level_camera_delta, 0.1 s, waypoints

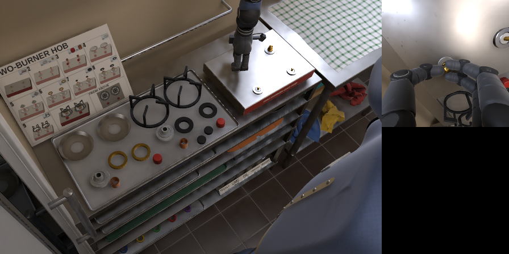R 232 1147 1011, -1 100 0, 5 0 -100, 0, tips 0 -14 158, 15 9 159, -15 10 159. Base. Camera 1229, 4 85 53, 100 -4 0

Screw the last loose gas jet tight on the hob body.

R501501499500570499499t500502499i500498499m500497499 B500500500
